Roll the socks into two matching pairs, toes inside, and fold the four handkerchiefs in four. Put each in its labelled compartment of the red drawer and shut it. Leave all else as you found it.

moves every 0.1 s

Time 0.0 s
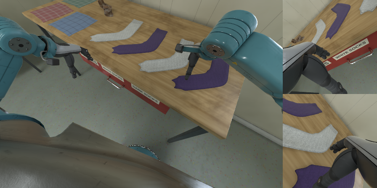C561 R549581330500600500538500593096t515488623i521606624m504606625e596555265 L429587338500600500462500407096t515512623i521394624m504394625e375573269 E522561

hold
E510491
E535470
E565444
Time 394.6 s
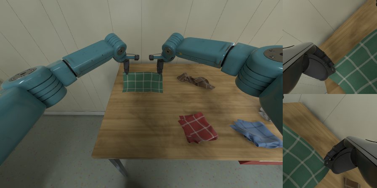C545 R526585384500600500501500600000t516546621i522555625m504554624e569532301 L476585384500600500499500400000t515456621i518442624m504445623e429545303 E500545

R501482498 L500483498
R501482496 L501482497
R502482496 L502482496e498487500
R502483495 L501482495
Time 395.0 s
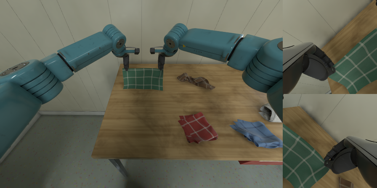C545 R526577383500600500501500600000t516546621i522555625m504554624e571528300 L476577383500600500499500400000t515456621i518442624m504445623e429541303 E500545

R502483494 L501482494
R502482492 L502482492
R503482489500501500500 L503482490500501500500
R504485486 L504484488
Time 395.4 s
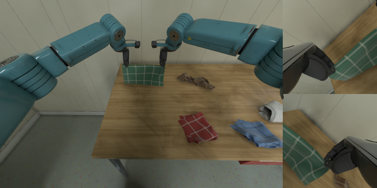C545 R527570379500600501501499600000t516546621i522555625m504554624e574524299 L477570379500600500499500400000t515456621i518442624m504445623e427537303 E500545

R504489485500501500500 L504488486500501500500
R505494484 L504494484
R505499482500501500500 L504500483
R504502480501500500500 L504503481501500501500
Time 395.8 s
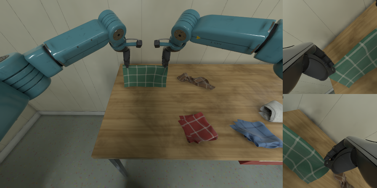C545 R529568371500600501502499600000t516546621i521555625m504554624e581521296 L479568372500600501498501400000t515456621i518442624m504445623e423536302 E500545

R504504479501500500500 L503504479
R504505479501500500500 L503505478501501500500
R503507480501500500500e514497493 L503507480501501500500
R503509482502500500500e513497493 L502509482502500500500
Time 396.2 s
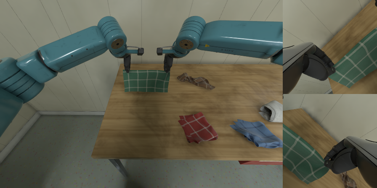C545 R530570363500600504502496600000t516546621i521555625m504554624e588520293 L480570363500600504497504400000t515456621i518442624m504445623e418538301 E500545

R502510484502500500500 L502511484502500500500
R501513485502500500500 L501513485502500500500e491505497
R500515485502500500500 L500516486502500500500
R500517485502500500500 L500516486502500500500
